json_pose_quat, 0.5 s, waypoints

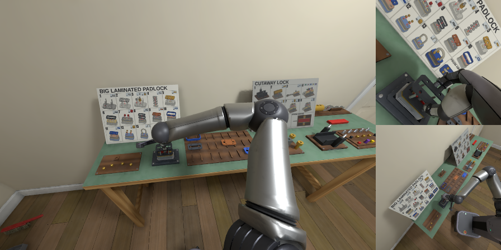R 511 -166 86, 0 0 -100, 90 -44 0, 35, tips 13 16 104, 20 63 105, 5 64 105, -8 36 47. Base. Head -32 40. Camera 123 -47 542, 65 -41 -64, -53 -85 0
{"arm": {"position": [0.511, -0.166, 0.086], "rotation": [0.001, -0.848, -0.531, -0.002], "gripper": 0.035, "thumb": [0.013, 0.016, 0.104], "index": [0.020, 0.063, 0.105], "middle": [0.005, 0.064, 0.105], "ring": [-0.008, 0.036, 0.047]}, "base": [0.000, 0.000, 0.000], "head": [-0.559, 0.697]}

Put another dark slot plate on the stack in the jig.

{"arm": {"position": [0.508, -0.165, 0.078], "rotation": [0.011, -0.848, -0.530, -0.012], "gripper": 0.020, "thumb": [0.015, 0.038, 0.098], "index": [0.019, 0.052, 0.103], "middle": [0.004, 0.052, 0.102], "ring": [-0.008, 0.035, 0.048]}, "head": [-0.556, 0.697]}
